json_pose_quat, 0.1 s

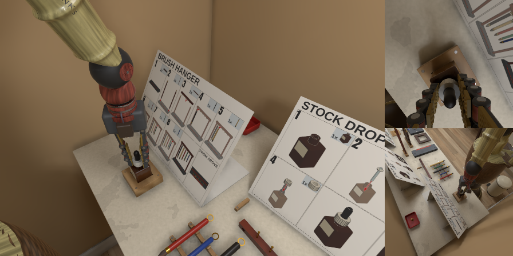R 416 222 101, 0 0 -100, 93 -37 0, 27. Base. Camera 345 -218 598, 36 64 -68, 86 -51 -2
{"arm": {"position": [0.416, 0.222, 0.101], "rotation": [0.000, -0.827, -0.562, -0.001], "gripper": 0.027}, "base": [0.000, 0.000, 0.000]}

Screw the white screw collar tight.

{"arm": {"rotation": [0.001, -0.830, -0.558, 0.000], "gripper": 0.039}}
